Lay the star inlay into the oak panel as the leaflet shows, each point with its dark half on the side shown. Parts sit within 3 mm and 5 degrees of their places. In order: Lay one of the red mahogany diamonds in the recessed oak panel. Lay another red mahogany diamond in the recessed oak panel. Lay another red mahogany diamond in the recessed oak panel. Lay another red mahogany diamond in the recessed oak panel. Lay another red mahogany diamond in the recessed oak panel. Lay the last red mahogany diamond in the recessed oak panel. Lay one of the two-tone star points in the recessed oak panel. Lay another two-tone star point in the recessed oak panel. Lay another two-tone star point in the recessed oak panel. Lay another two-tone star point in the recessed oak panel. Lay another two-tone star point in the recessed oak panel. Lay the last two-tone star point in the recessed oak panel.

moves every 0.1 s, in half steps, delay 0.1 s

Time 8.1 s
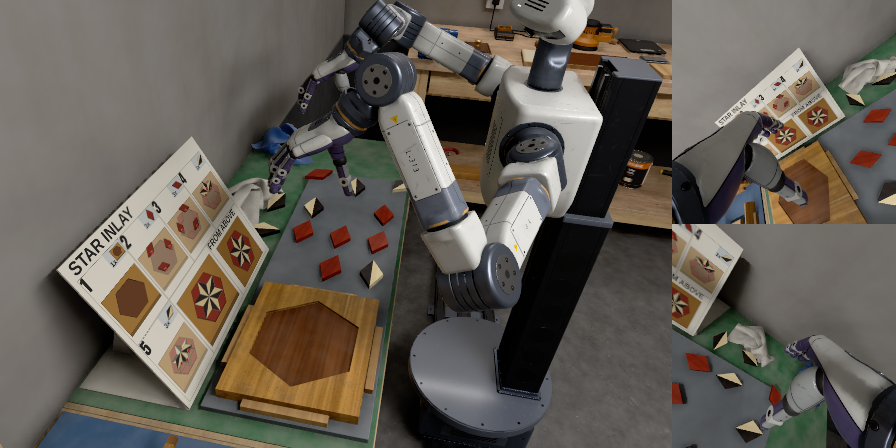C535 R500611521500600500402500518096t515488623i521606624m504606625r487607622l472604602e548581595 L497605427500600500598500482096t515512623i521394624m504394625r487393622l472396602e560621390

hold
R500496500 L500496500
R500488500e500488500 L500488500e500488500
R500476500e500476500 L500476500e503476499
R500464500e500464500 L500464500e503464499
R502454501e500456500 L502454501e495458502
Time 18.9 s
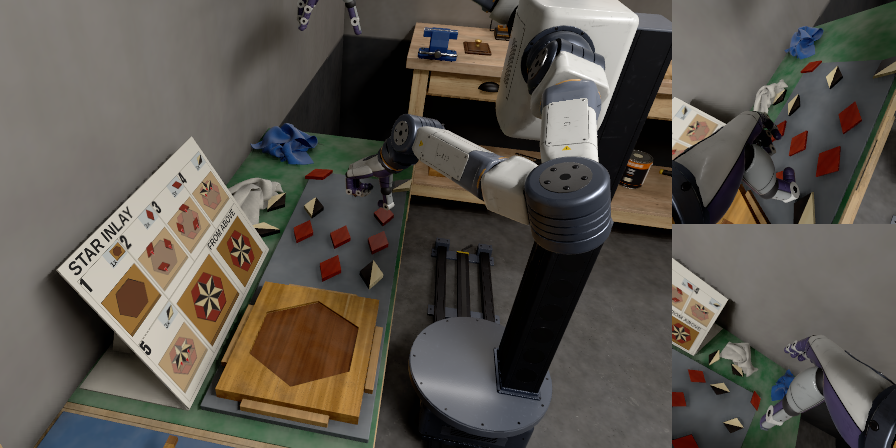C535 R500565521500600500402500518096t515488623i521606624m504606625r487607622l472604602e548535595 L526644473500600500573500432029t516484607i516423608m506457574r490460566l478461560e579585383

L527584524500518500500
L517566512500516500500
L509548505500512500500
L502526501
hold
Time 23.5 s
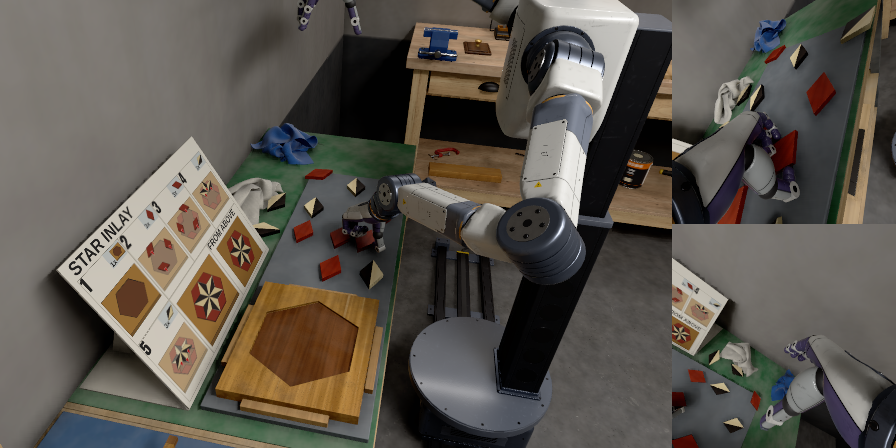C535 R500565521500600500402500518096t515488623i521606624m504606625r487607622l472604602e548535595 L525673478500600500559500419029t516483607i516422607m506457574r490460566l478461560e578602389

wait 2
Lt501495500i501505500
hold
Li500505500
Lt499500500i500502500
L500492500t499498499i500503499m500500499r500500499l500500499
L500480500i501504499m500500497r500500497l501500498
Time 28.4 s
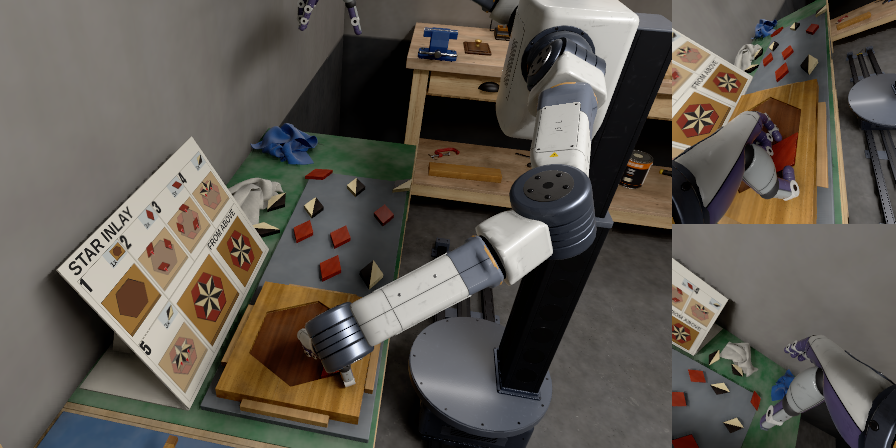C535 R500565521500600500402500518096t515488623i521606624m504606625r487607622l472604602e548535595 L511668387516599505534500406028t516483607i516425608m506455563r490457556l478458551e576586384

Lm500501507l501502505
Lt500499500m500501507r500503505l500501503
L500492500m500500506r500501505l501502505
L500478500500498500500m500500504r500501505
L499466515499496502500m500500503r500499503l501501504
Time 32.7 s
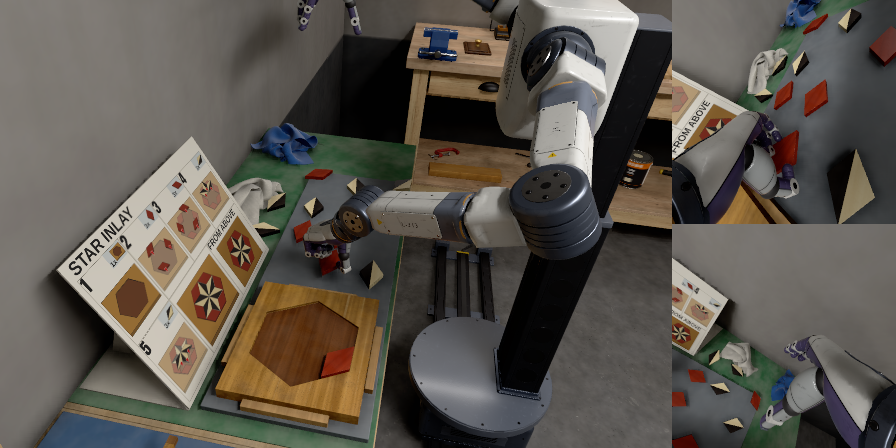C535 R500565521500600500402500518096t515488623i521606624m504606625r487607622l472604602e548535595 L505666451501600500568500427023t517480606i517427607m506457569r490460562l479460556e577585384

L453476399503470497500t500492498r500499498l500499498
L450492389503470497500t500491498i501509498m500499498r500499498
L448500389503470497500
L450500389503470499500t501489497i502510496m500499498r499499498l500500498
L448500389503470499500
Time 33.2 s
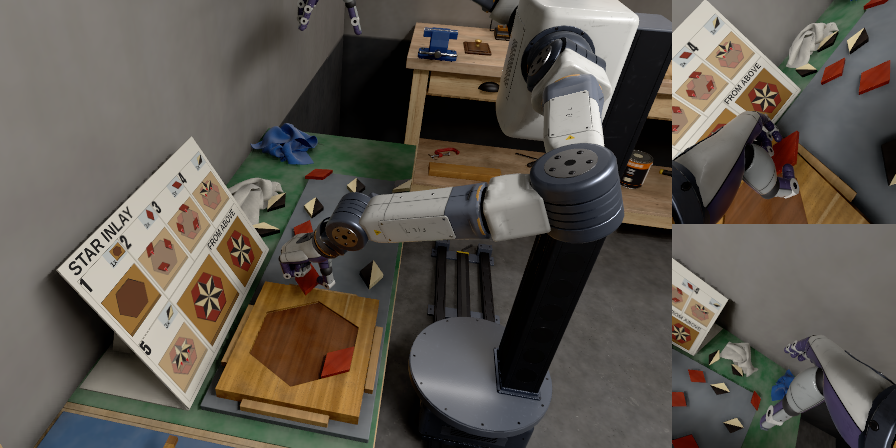C535 R500565521500600500402500518096t515488623i521606624m504606625r487607622l472604602e548535595 L494660427503600504585500447023t517480607i516427608m506456566r490458559l479459553e580577381

L450500389503470499500
L452504396503470499500t500489497m500500498r500499498l500499499
L458510407503470499500
L467516425502472501500
L477522450502478501500
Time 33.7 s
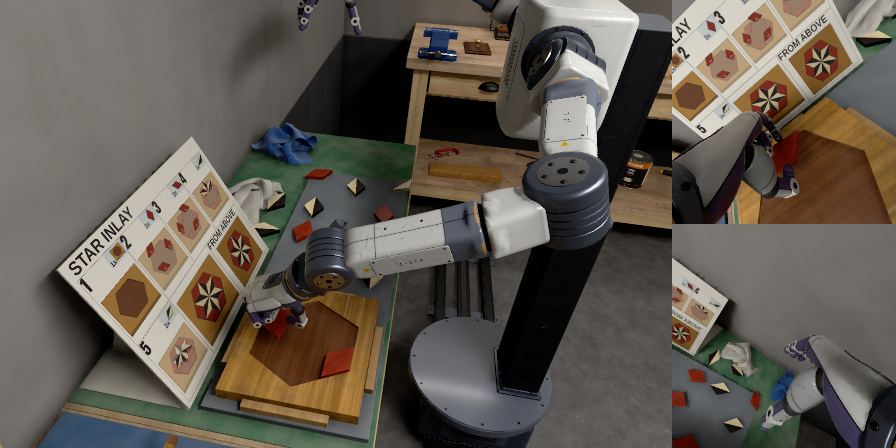C535 R500565521500600500402500518096t515488623i521606624m504606625r487607622l472604602e548535595 L481660400503600508596500471024t517480607i517427608m506455563r490457556l478458551e578582383

L488520473500484500500
hold
L499502497
hold
hold
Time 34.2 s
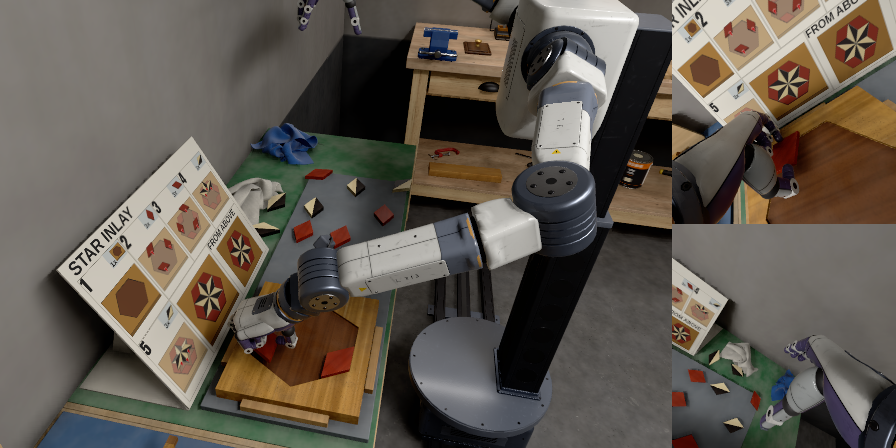C535 R500565521500600500402500518096t515488623i521606624m504606625r487607622l472604602e548535595 L478664393502600509598500482024t517480607i517427608m506455563r490457556l478458551e576585384

L501512503
L502522505
L503524503
L500514500499500502500
L494506498
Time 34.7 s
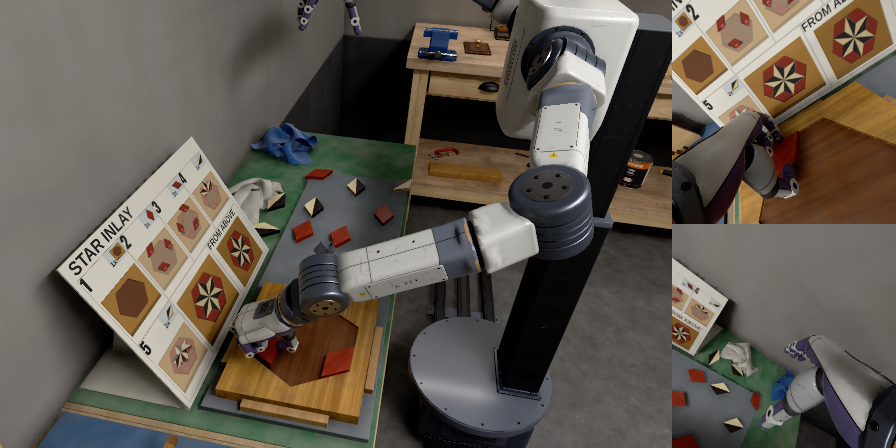C535 R500565521500600500402500518096t515488623i521606624m504606625r487607622l472604602e548535595 L479667393502600509598500482024t517480607i517427608m506455563r490457556l478458551e576587385

L492502497
hold
hold
hold
Lt500494499i500505499
Lt500499500i500501500
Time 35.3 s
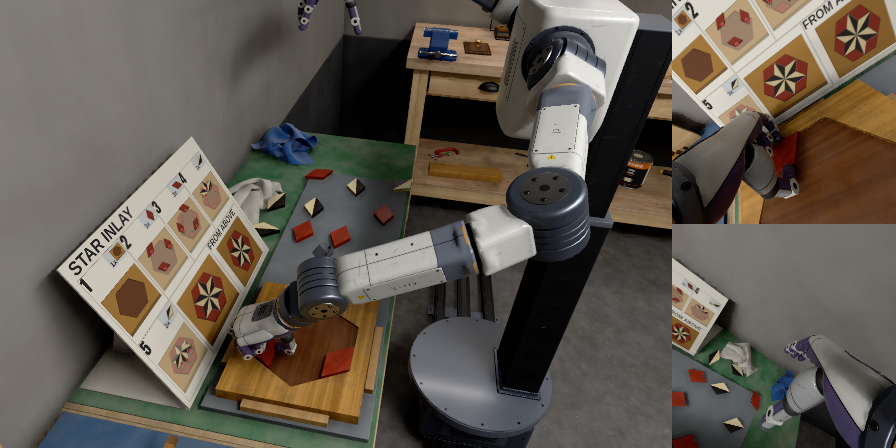C535 R500565521500600500402500518096t515488623i521606624m504606625r487607622l472604602e548535595 L478668393501600509598500482024t517480607i517427608m506455563r490457556l478458551e575588385

L498500499t500502500i500498500
Lt499504500i500495500
Lt499504500
Lm500501504r500501502l500501501
Li499499500m500501506r500502506l501502505
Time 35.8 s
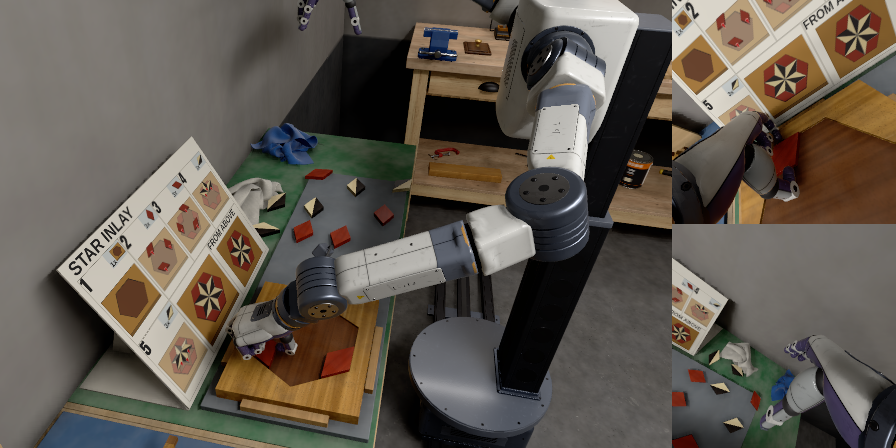C535 R500565521500600500402500518096t515488623i521606624m504606625r487607622l472604602e548535595 L477668393501600509598500482029t516484607i517423608m506455563r490457556l478458551e575588385

Lm500500506r500501505l500501503
L500492500m500500506r500501503l501502505
L500480500500502500500m500500506r500500502l500501504
L501466515500504500500t500499500r500500502
L504458542500506500500r500500502
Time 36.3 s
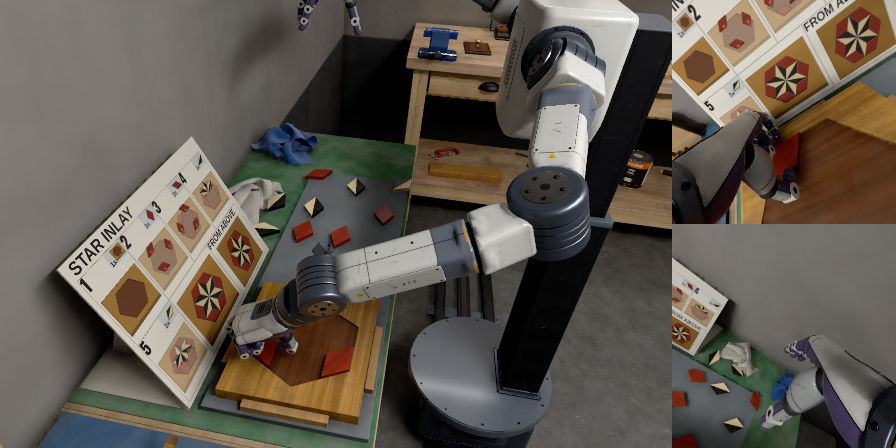C535 R500565521500600500402500518096t515488623i521606624m504606625r487607622l472604602e548535595 L477666393501600509598500482030t516485607i516423608m506457572r490459562l478461557e576587385

L508462573498506499500r500500502l501500502
L512478599498506499500r500500502
L513490615498506499500r500500502
L514498617500508500500
L513500619499508502500r500501501
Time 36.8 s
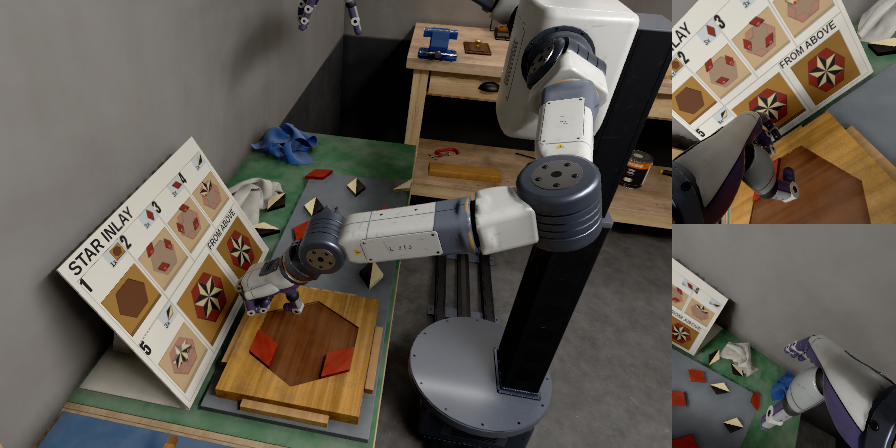C535 R500565521500600500402500518096t515488623i521606624m504606625r487607622l472604602e548535595 L480659415502600507597500476029t516484607i516423608m506456574r490459565l479461560e576583384

L515500620498508499500e481524512
L514500617498506499500e475528517
L513500619500506500500
L513500619499506502500
L514500617497508501500
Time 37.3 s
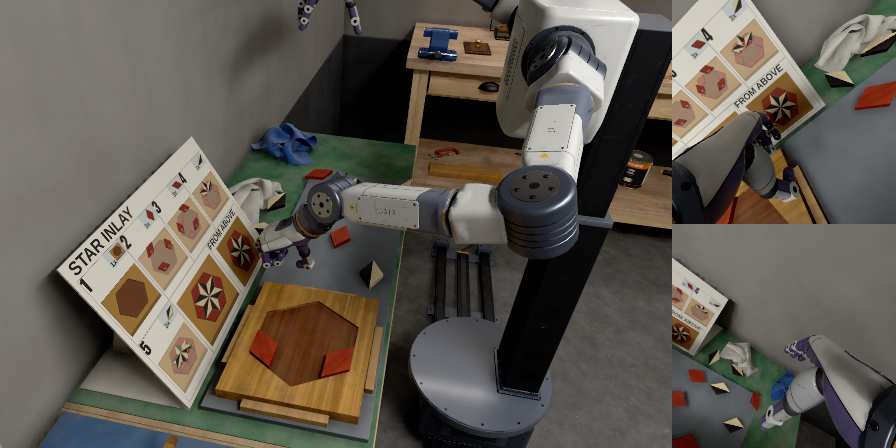C535 R500565521500600500402500518096t515488623i521606624m504606625r487607622l472604602e548535595 L483659442502600506596500471029t516484607i516423608m506456574r490460566l479461560e572589387

L514500617498508499500
L514500617498508499500
L513500619500506500500
L513500619499506502500
L513500619497508501500
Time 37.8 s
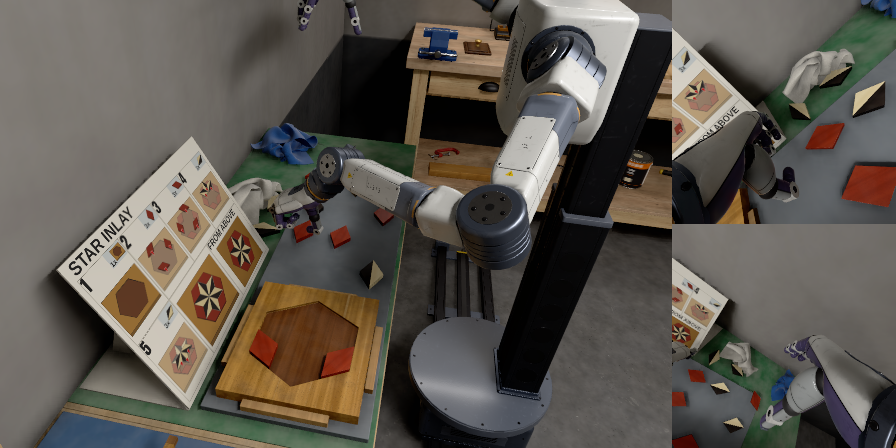C535 R500565521500600500402500518096t515488623i521606624m504606625r487607622l472604602e548535595 L487659471502600505594500465029t516484607i516423608m506456574r490460566l479461560e562603397

L514500617497508501500e452546570
L514500617498508499500e450540576
L516500618498506499500e454540582
L515500620499506502500e458538589
L513500619499508502500
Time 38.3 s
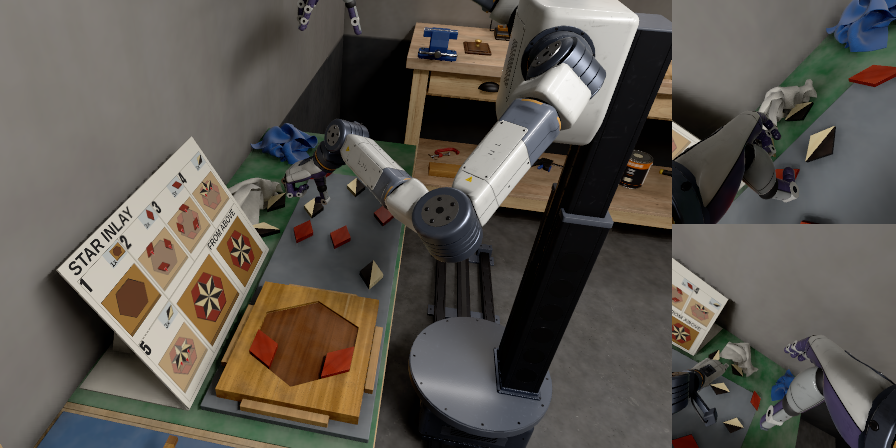C535 R500565521500600500402500518096t515488623i521606624m504606625r487607622l472604602e548535595 L490659501502600503591499459029t516484607i516423608m506456574r490460566l479461560e551615416

L514500617497508501500
L514500617497506501500
L515502620499506502500
L515502620499508502500
L514510611497508501500e480506595
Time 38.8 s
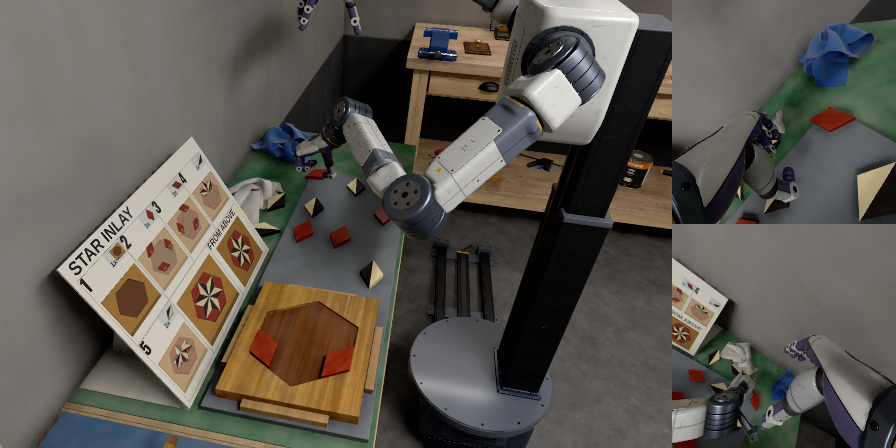C535 R500565521500600500402500518096t515488623i521606624m504606625r487607622l472604602e548535595 L493659531501600501589500454029t516484607i516423608m506456574r490460566l479461560e542622441

L511518595497508501500e487502585
L509528571e497506563
L504534542500504500500
L502528518502504501500
L501514504
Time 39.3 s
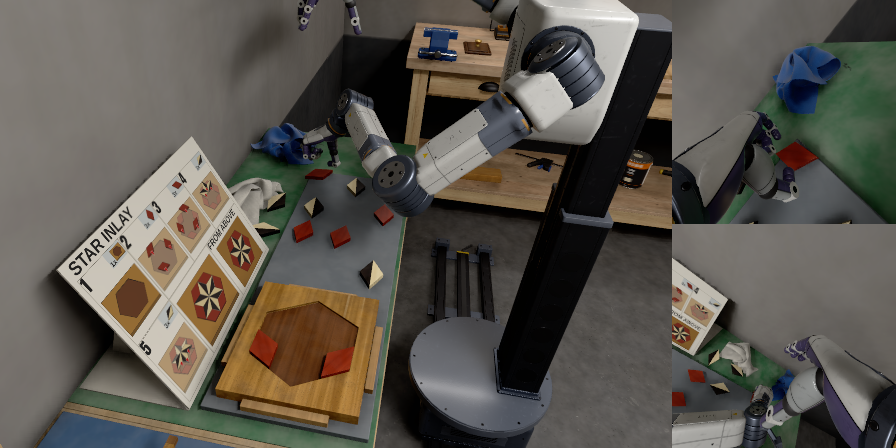C535 R500565521500600500402500518096t515488623i521606624m504606625r487607622l472604602e548535595 L496664552501600499586499449029t516484607i516423608m506456574r490460566l479461560e540624460

hold
hold
hold
L498518499500502500500
L496532499500504500500
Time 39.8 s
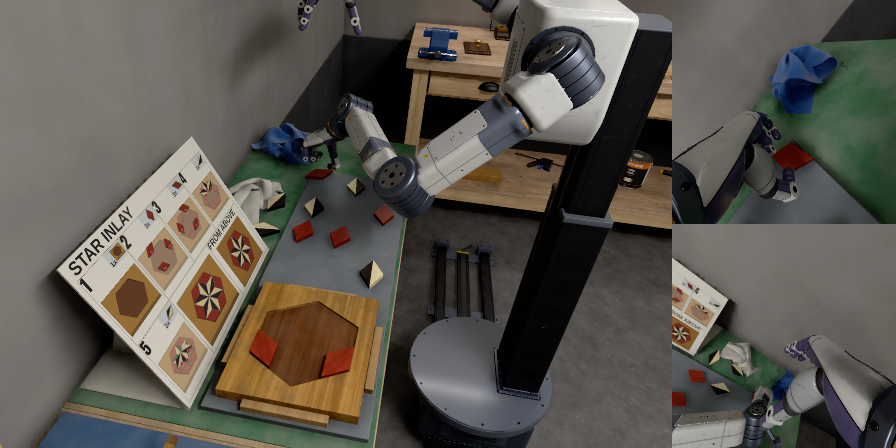C535 R500565521500600500402500518096t515488623i521606624m504606625r487607622l472604602e548535595 L496666553500600500585500448029t516484607i516423608m506456574r490460566l479461560e540624460

L498536499
L500526500
hold
L500504500
hold
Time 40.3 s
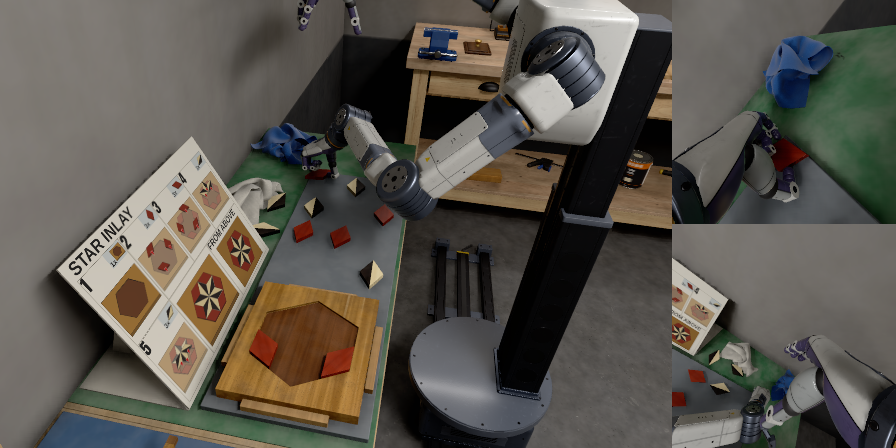C535 R500565521500600500402500518096t515488623i521606624m504606625r487607622l472604602e548535595 L496673553500600500584500446029t516484607i516423608m506456574r490460566l479461560e542626460

hold
Lt501494499i501505500
hold
Li501505499
Lt500501499i500502499
Lt500497499i500505498m500500499r500500498l500500498
Lt500497499i500504499m500500497r500500497
L500492500r500500497l500500497
